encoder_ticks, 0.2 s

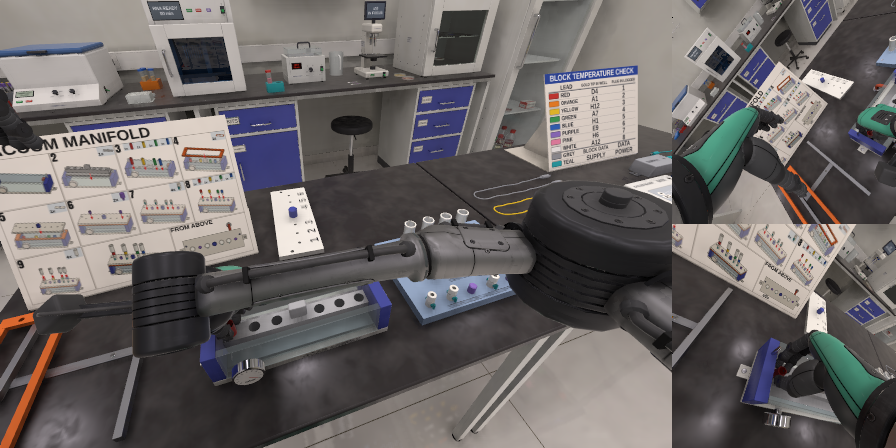R joints 98 -3 -93 103 49 -88 95, 390 190 890, 0 4 -100, 98 21 1, 8, tips 14 35 125, 24 58 126, 6 58 125, -10 42 58, -21 42 52. L joints 116 93 -56 124 98 -100 32, 367 351 1156, 0 0 -100, -100 0 0, 96, tips 15 12 123, 21 -106 124, 4 -106 125, -13 -107 122, -28 -104 102. Torso joints 197. Base. Head 5 27. Camera 172 8 1257, 79 7 -61, 8 -100 -1
3162,2019,991,3221,2610,1042,3134,8,14,35,125,24,58,126,6,58,125,-10,42,58,-21,42,52,3368,3104,1411,3461,3163,915,2418,96,15,12,123,21,-106,124,4,-106,125,-13,-107,122,-28,-104,102,197,0,0,2048,2101,2360

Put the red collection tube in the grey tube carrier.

3161,2021,989,3223,2608,1044,3135,0,14,37,124,24,56,125,6,57,124,-10,42,58,-21,42,52,3368,3103,1411,3461,3163,915,2418,96,15,12,123,21,-106,124,4,-106,125,-13,-107,122,-28,-104,102,197,0,0,2048,2101,2360
